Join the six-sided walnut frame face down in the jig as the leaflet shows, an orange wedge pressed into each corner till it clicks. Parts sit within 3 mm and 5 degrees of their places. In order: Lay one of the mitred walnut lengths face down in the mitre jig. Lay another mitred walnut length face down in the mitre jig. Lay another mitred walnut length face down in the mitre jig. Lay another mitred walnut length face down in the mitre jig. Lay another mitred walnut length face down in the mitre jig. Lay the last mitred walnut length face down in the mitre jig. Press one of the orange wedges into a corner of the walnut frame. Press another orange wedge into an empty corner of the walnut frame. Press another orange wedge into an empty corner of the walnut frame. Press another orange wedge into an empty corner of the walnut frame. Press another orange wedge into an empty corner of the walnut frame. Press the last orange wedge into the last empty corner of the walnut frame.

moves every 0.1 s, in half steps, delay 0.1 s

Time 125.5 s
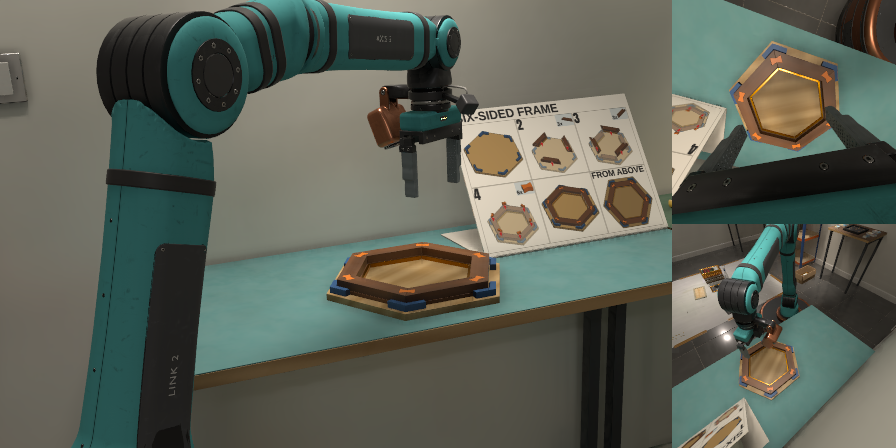C515 R533568555500600500433500426110

R464490529
R479496516
hold
hold
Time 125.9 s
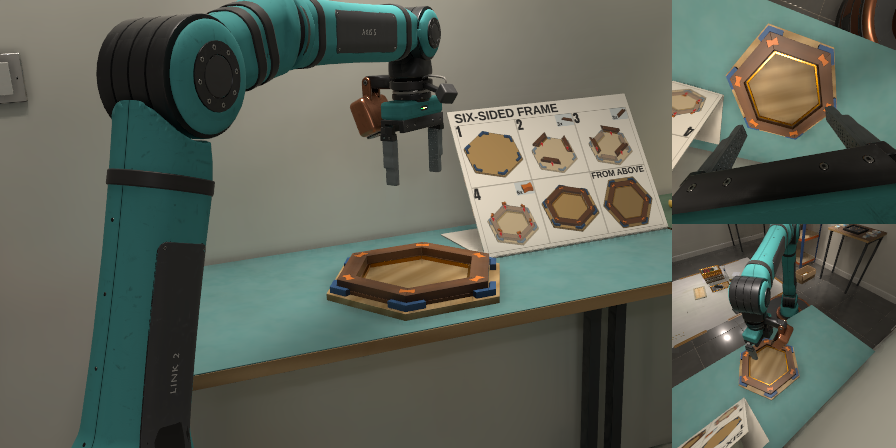C515 R527565561500600500433500426110

hold
hold
hold
hold
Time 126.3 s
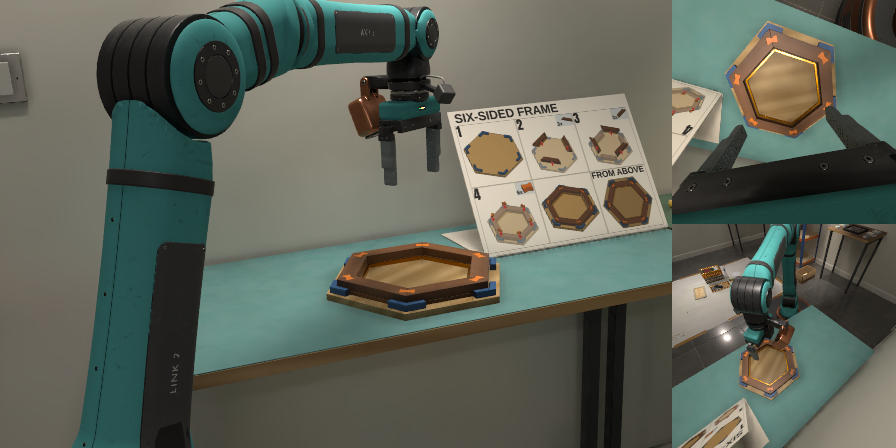C515 R526565561500600500433500426110

hold
hold
hold
hold
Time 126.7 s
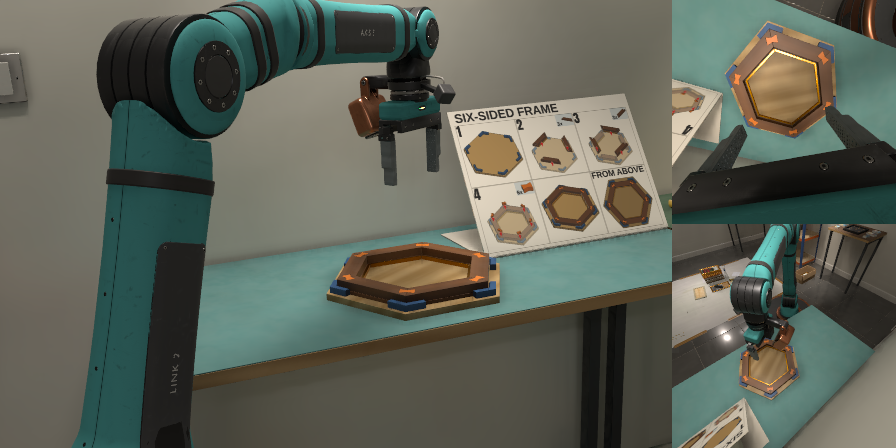C515 R526565561500600500433500426110

done
